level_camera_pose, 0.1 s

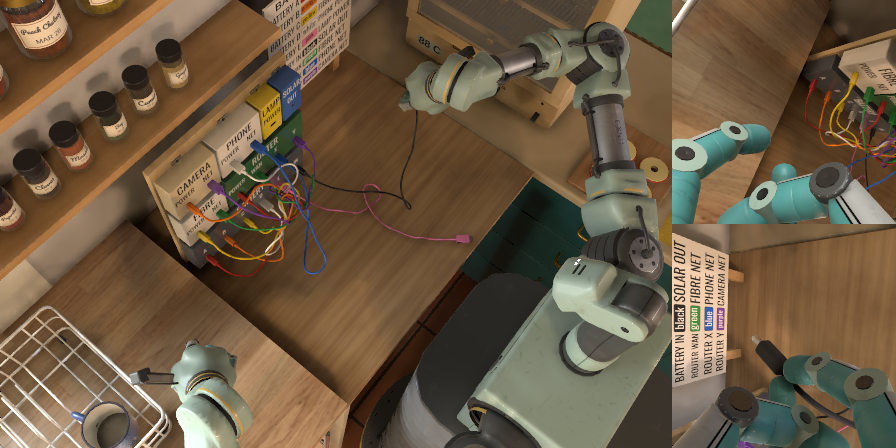R 179 1043 820, -18 81 56, 26 58 -77, 15, tips 0 28 102, 8 4 145, -8 3 146. L -197 1035 290, -27 77 58, -34 -64 69, 29, tips 0 -29 102, 17 -9 146, -17 -9 146. Base. Camera 1333, 2 89 45, 100 -2 0
R545761455482581556526558423015t500500500i500500500m500500500 L451759323473577558466436569029t500500500i500500500m500500500 B500500500

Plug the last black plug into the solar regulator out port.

R533756449469581550543559431000i490499495m510499496 Li500501500
